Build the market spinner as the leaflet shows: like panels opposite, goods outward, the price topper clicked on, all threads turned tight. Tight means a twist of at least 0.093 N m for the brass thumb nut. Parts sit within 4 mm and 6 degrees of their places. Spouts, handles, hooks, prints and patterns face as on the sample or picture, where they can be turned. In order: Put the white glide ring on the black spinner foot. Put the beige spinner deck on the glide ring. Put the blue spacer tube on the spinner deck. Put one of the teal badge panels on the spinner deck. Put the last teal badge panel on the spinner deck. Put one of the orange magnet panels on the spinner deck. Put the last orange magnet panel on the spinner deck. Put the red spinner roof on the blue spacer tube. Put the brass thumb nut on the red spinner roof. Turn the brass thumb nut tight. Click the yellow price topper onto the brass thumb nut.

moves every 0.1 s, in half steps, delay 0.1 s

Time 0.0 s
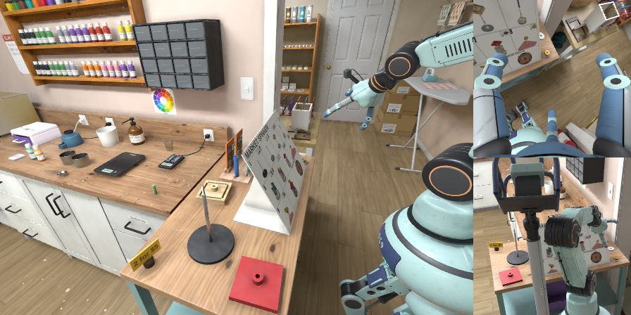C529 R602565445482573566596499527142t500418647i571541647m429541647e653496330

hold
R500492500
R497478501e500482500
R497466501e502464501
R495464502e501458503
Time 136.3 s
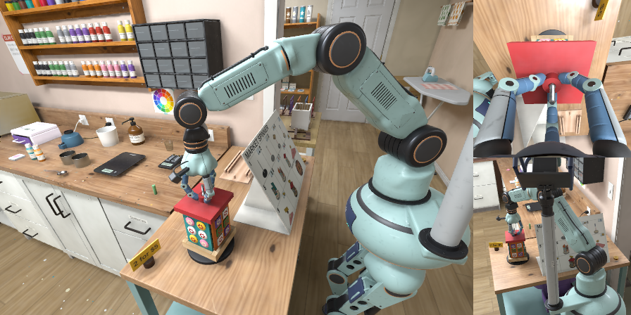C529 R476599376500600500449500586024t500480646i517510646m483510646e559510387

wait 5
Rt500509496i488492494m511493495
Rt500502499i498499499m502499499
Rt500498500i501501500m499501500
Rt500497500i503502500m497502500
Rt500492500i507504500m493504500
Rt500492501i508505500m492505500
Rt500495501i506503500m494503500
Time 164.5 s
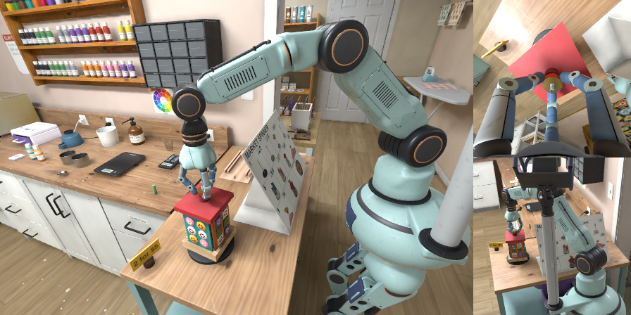C529 R476594376500600500600500492028t500478647i519512647m481510648e560509387

R499498502500508500500i486492493m515492493
R500498500500544500500t500509496i489493494m513494494
R500498500500584500500t500507497i491494496m510495495
R502498501500604500500t500508497i490493495m511494495
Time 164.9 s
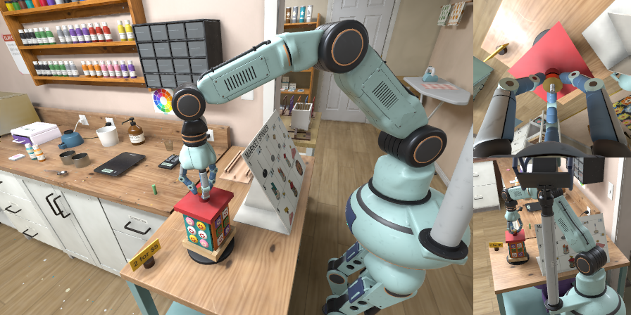C529 R476595376500600500598500478026t500480646i519511646m482510647e560509387

R502498501500608500500t500509496i488493494m512493494
R502498501501606498500t500510496i487493494m513493494
R502498501501608498500t500511495i486492493m514493493
R502498501500606500500
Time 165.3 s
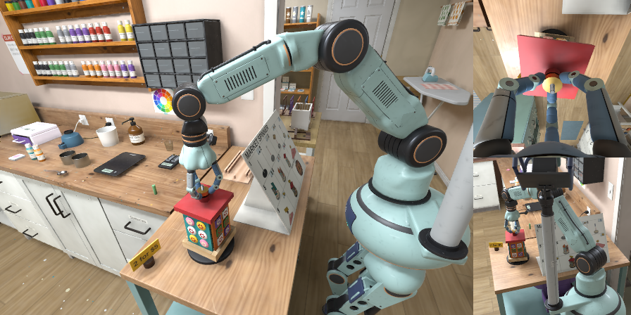C529 R476595376500600500554500416026t500479646i519511646m482510647e560509387

R502498501500608500500t500511496
R503498499500606500500
R501498498500606500500
R501498498500608500500
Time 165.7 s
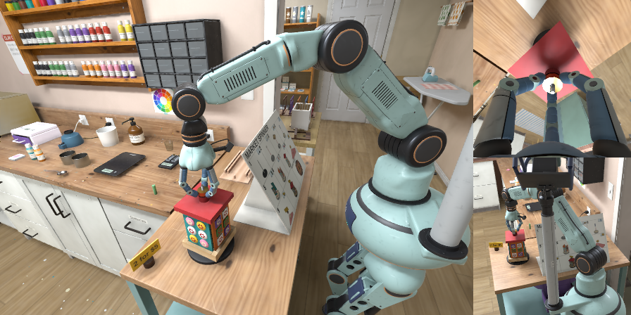C529 R476595376500600500478500403026t500479646i519511646m482510647e560509387

R501500498500608500500
R501500498500608500500
R501498498498606499500
R501498498498606499500
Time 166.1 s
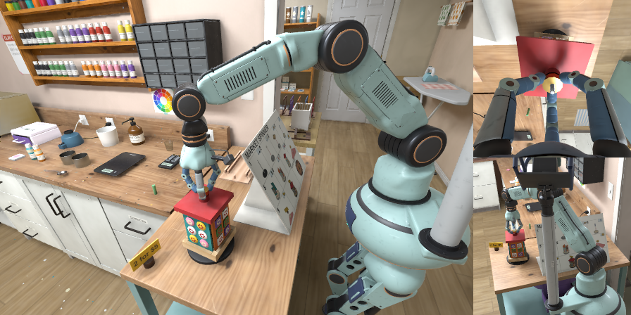C529 R476595376500600501414500449026t500479647i519511646m482510647e560509387

R501500498500606500500
R499500497500608500500
R499498497500608500500
R499498497500606500500
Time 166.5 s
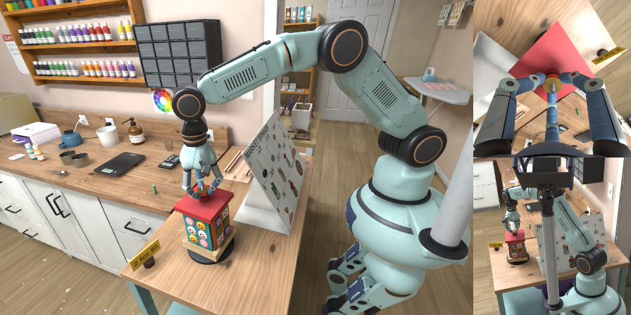C529 R476595376500600500404500527026t500480646i519511646m482510647e560509388

R499500497500608500500
R499500497502608501500
R498498499502608501500
R498500499499606502500
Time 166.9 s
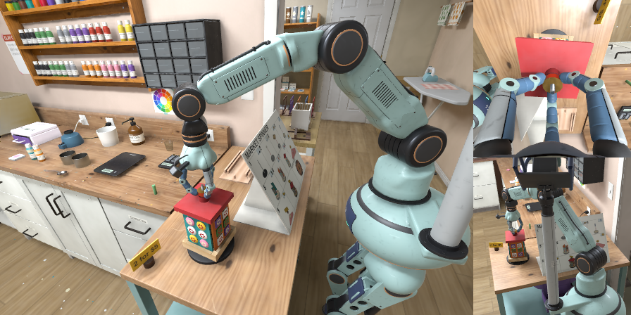C529 R477595376501600500452500587026t500480646i519511646m482510647e560509387

R498500499499608502500
R498498499500608500500
R498500499500604500500
R497500501500586500500
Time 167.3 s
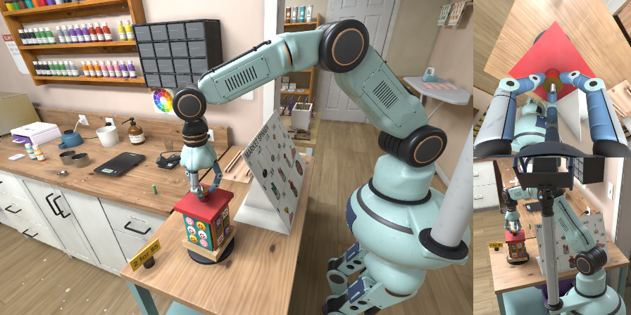C529 R477595376500600500530500596026t500480646i519511646m482510647e560509387

R497498501500568500500
R497498501500558500500
R499498502500556500500t500508497i490494495m511494495
R499500502500558500500t500503499i496498499m504498499
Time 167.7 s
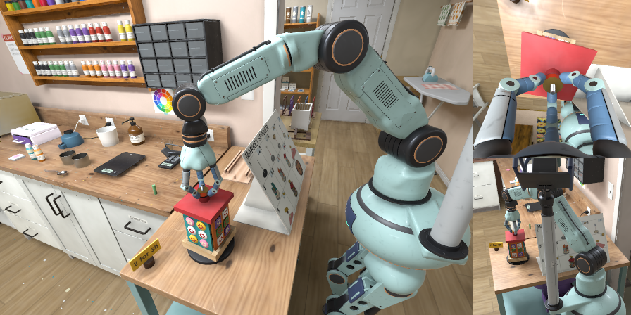C529 R476595376500600500575500566026t500480646i519511646m482510647e560509387

R499500502502552501500t500499500i501500500m499501500
R500500500501530498500t500497500i503501500m497501500
R500500500501500498500t500495500i504502500m496502500
R499500502500454500500m497502500
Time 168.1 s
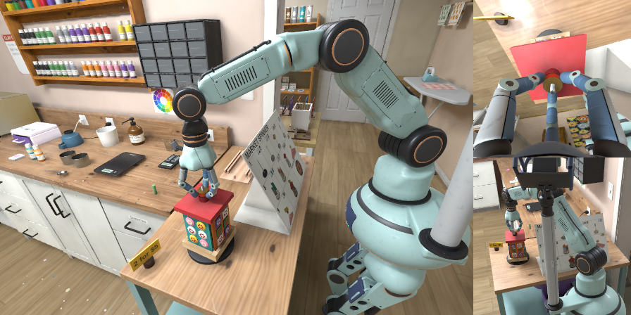C529 R476595376500600500593500536030t500478647i521512647m480511647e560509387

R500500500500416500500t500497500m497502500
R500500500500402500500
R500500500500398500500t500499500
R500500500500396500500
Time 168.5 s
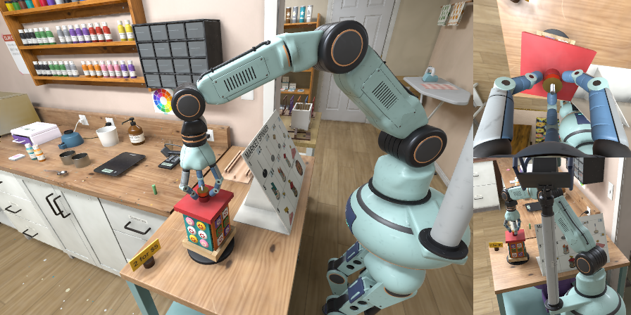C529 R476595376500600500564500577038t500474647i523514647m477513647e559510387

R500500500500398500500
R500500500500398500500
R500500500500398500500
R500500500498398499500
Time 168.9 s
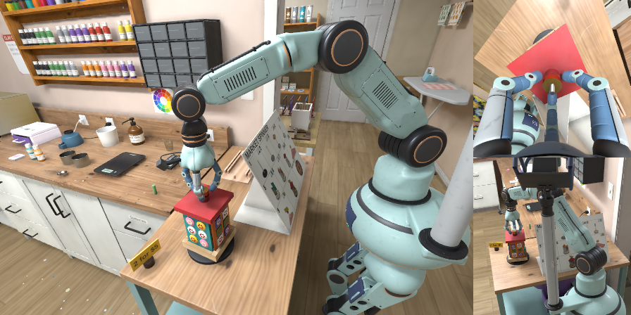C529 R476595376500600501492499600038t500473647i523514647m476514647e560509387

R500500500498398499500
R500500500500398500500
R500500500500396500500
R500500500500396500500
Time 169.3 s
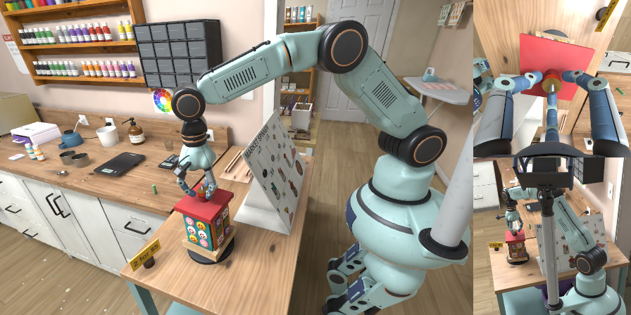C529 R476595376500600500426500567038t500473647i523514647m476514647e560509387

R500500500500398500500
R500500500500398500500
R500500500500398500500
R500500500500398500500
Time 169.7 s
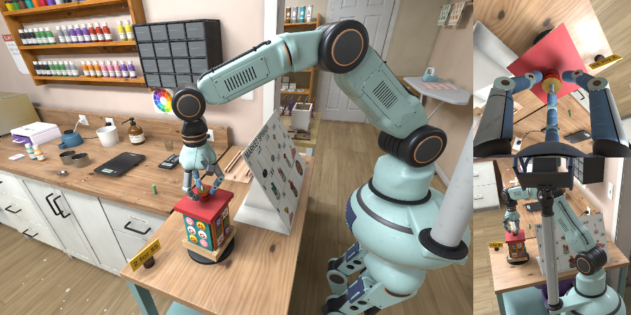C529 R476595376500600500400500496038t500473647i523514647m476514647e560509387

R500500500500398500500
R500500500500396500500
R500500500500398500500t500506500i496497500m505497500
R500500500500398500500
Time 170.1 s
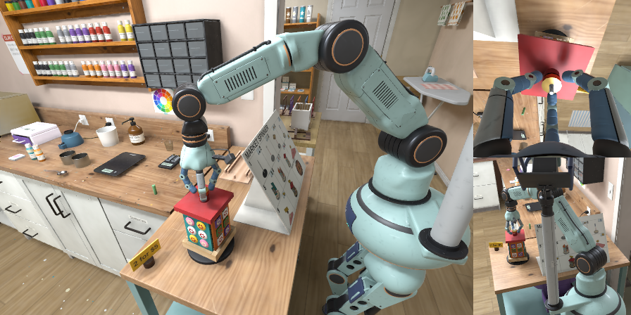C529 R476595376500600500430500428038t500473647i523514647m476514647e560509387

R500500500500406500500t500506500i495497500m505497500
R500500500500440500500t500500499i495497500m506497500
Rt500502499i499499499m502499499
Rt500506498i495496497m507496497
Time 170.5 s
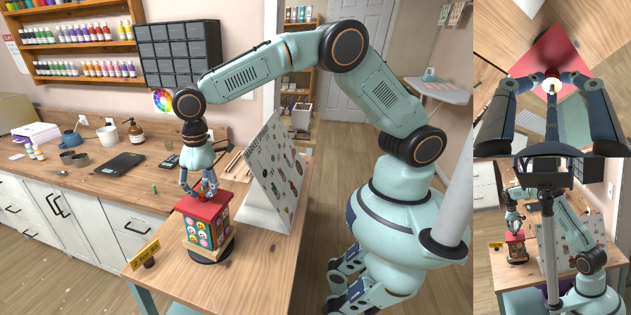C529 R476595376500600500487500401029t500478647i519511647m480511648e560509387

R500500500500500500500t500511496i490494494m511494494
Rt500513495i486492493m515492492
R500500500500504500500
R500498500500526500500i487491494
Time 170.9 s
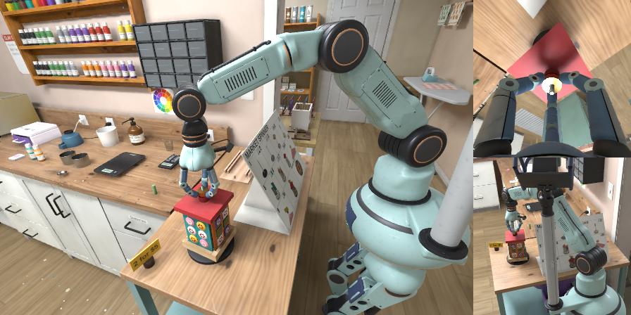C529 R476595376500600500488500401026t500479647i518511646m482511647e560509387

R500498500500550500500
R500498500500560500500m513491493
R501498498500564500500
R501498498500564500500
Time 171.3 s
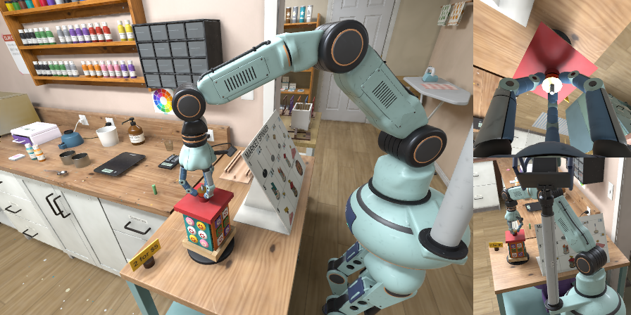C529 R476595376500600500454500411026t500479647i519510646m483511647e560509387

R501498498500564500500
R503498499500562500500i486494493m511489493
R501500498500500500500
hold
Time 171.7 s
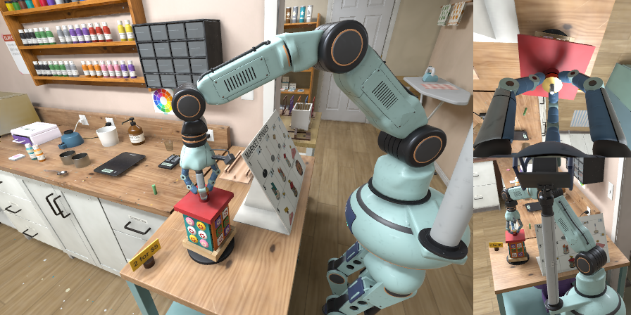C529 R476595376500600500422500438026t500479647i520509646m484512646e560509387

Ri484495493m510488494
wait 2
R499500502500502500500i486493494
R499500502500514500500t500514494i484492492m513488492
R497500501500526500500m514488492
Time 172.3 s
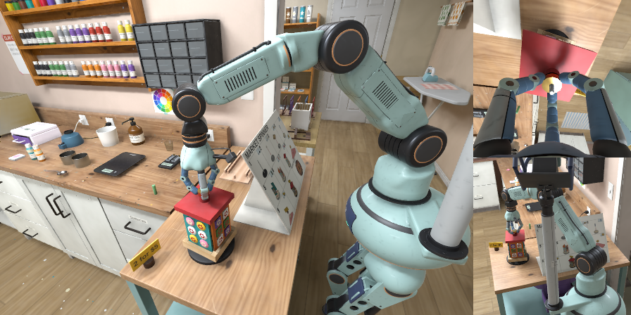C529 R476595376500600500430500429026t500479647i518510646m482511647e560509387

R500500500500532500500m513487492
R500498500500532500500i482493492
R500500500500494500500
Ri480496491m510484492
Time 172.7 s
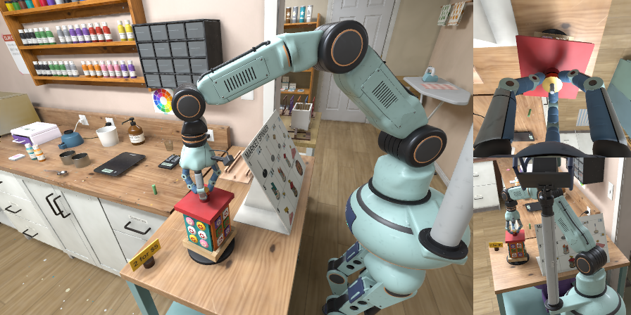C529 R476595376500600501417501445026t500479647i521508646m484512646e559510387

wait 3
Rt500511496i486495494m510491495
Rt500504498i495499498m503496498
Rt500499500i501501500m499500500
Rt500497500i502502500m497501500
Rt500495500i504502500m495502500
Rt500493500i505505500m492503500
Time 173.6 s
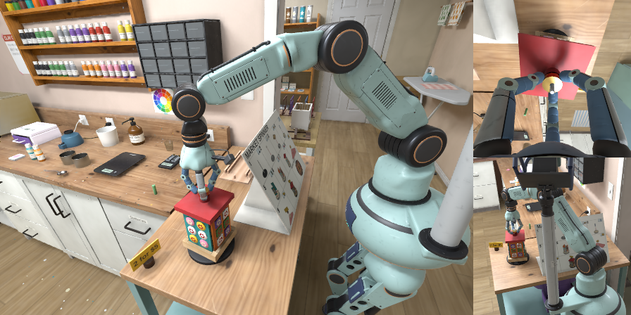C529 R476595376500600501422500438030t500477647i522510647m482512647e559510387

Rt500495500i503504500m494502500
hold
hold
hold
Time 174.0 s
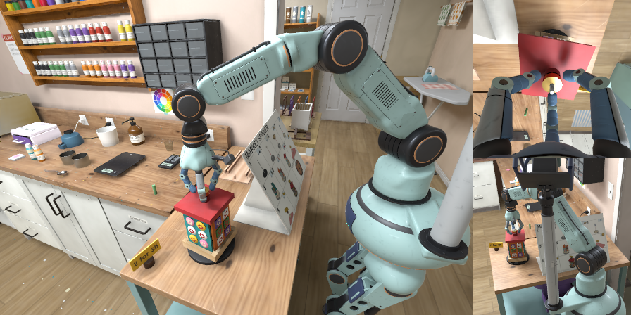C529 R476595376500600501421500438043t500471647i525514647m475515647e560510387

R500488500
R500472500
R498460499
R494456504499500502500t500506500i496498500m504497500
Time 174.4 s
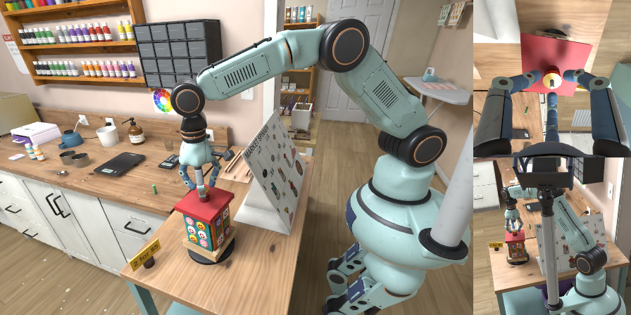C529 R476591376500600501421500438043t500471647i525514647m475515647e560509387

R480460515499500511500
R466468530501502521500t500506500i496498500m504497500
R467492546501502529500t500505500i496498500m505497500
R472514553499500535500i496498500
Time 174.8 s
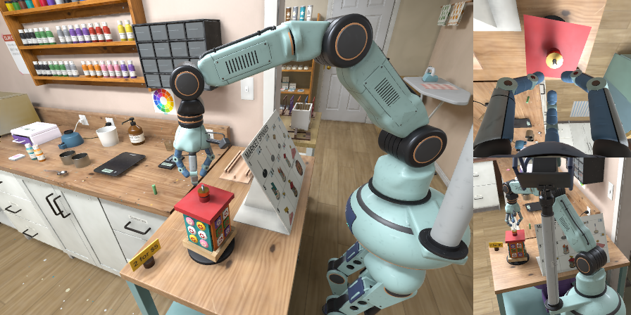C529 R471584380490599501421492439032t500477647i522512647m479512647e562507389

R476526559500498533500t500503499i497498499m503499499
R480530559501498529500t500507497i492495496m508496496
R484526548500500518500t500501500i498499500m501500500
R490518531500500509500t500498501i500500501
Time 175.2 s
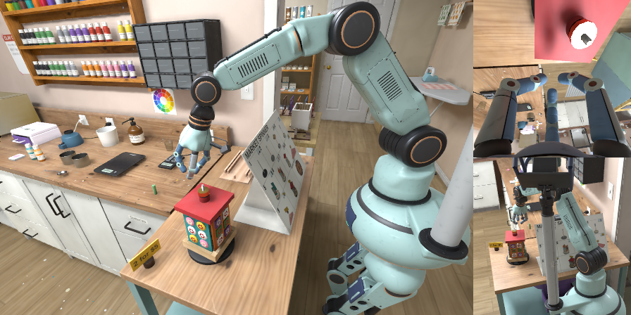C529 R465589393468595500426475438019t500483645i516509645m485509645e568502394

R493508514
hold
hold
hold
B500501500
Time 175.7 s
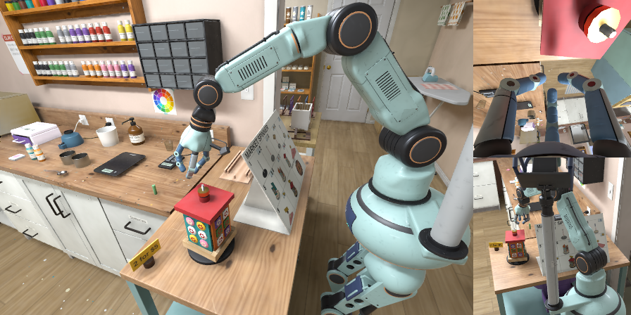C529 R464590396466594500426473438024t500480647i517510646m483510646e568502396

B500504500
B500509500
B500515500
B500519500
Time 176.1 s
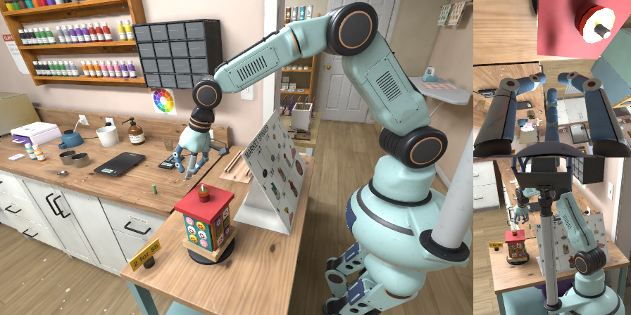C529 R463590394465594500426473438024t500480647i517510646m483510646e567502394

B499524500
B499527500
B499530500
B500533500
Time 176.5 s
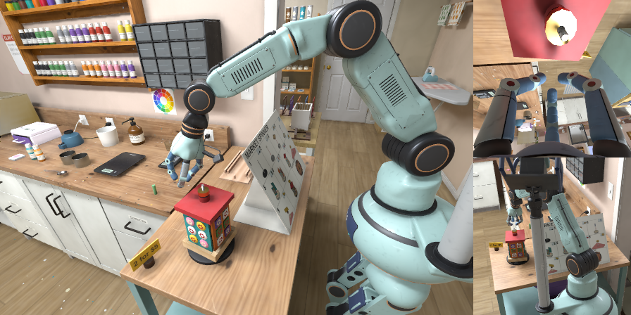C529 R460590383466594500426473438024t500480647i517510646m483510646e564502385

B500535500
B500537500
B499537500
B499537500
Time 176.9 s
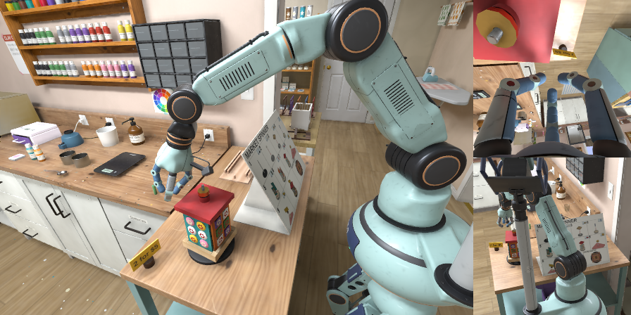C529 R454590369466594501426473438024t500480647i517510646m483510646e558502371

B499537500
B500535500
B500534500
B499531500
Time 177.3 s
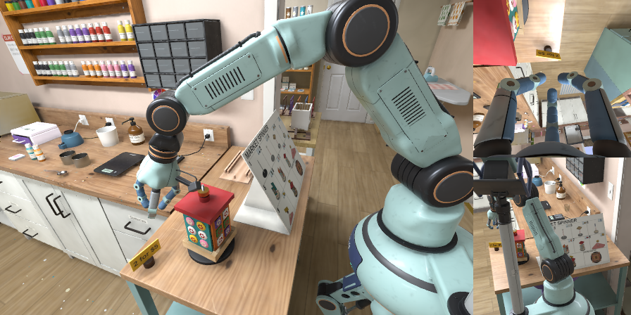C529 R448590354466594501426473438024t500480647i517510646m483510646e553502356

B499528500
R502500501 B500524500
B500520499
B500515499
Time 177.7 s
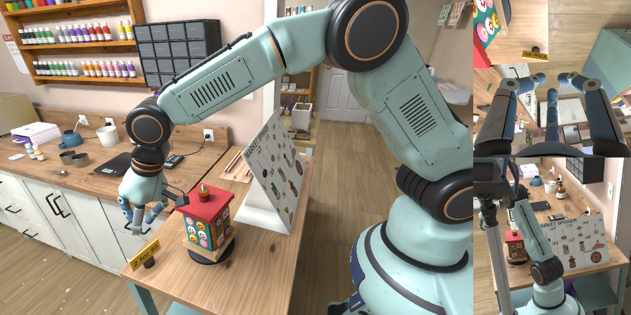C529 R444590343466594501426473438024t500480647i517510646m483510646e548502345

B500511500
B500506501
hold
hold
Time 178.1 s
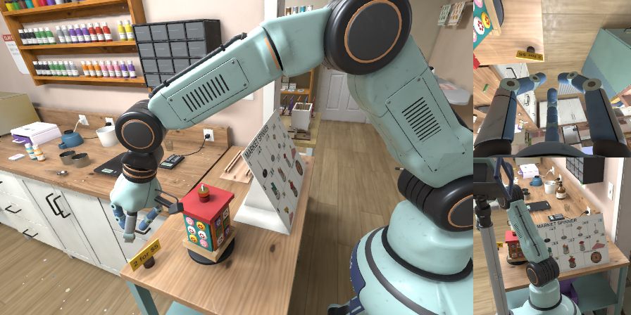C529 R443591339466594501426473438024t500480647i517510646m483510646e546502340

hold
hold
hold
R498508504504490500500
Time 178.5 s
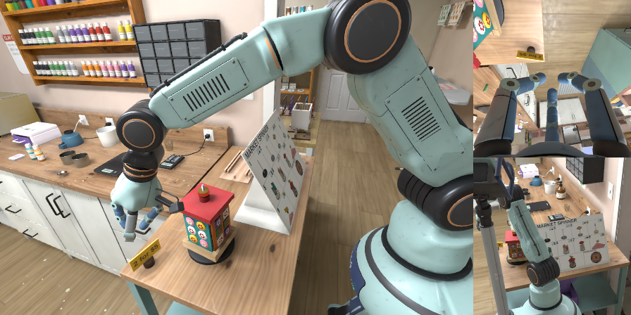C529 R443591340466594500426473438024t500480647i517510646m483510646e546502340

R496514509507480499500
R492520512510472498500
R491524514512466499500
R491524514512464499500
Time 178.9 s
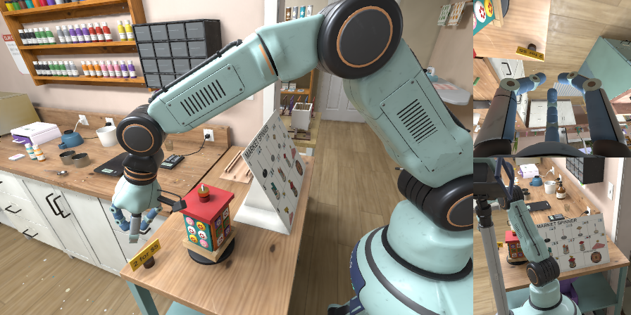C529 R442594342466594500438478425024t500480647i517510646m483510646e545503341

R491524514512466497500
R491524514512466497500
R491524514512466497500
R491524514513466495500
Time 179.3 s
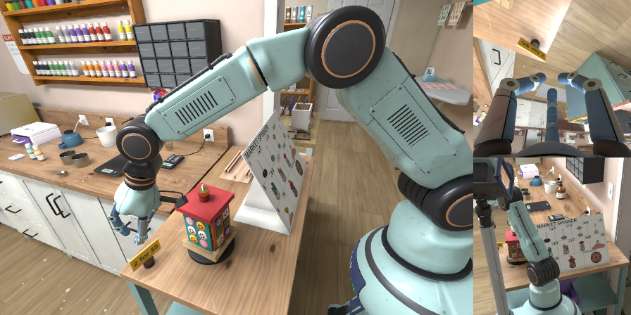C529 R440599345468595500459487410024t500480647i517510646m483510646e541506342

R491524514512464494500
R491524514512464494500
R491524514512466494500
R491526514510466494500
